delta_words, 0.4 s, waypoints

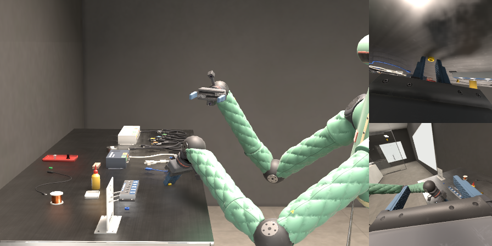R 88 220 2072, -34 7 -94, -94 -6 34, 110. L -52 539 1938, -44 76 47, -73 0 -68, 26. Camera 555, 0 15 99, 100 -1 0

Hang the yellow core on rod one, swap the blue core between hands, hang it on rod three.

R left 5 down 4 near 9 tipaway 1 tipright 1 close 40 L up 8 tipnear 1 cw 1 tipleft 1 close 26
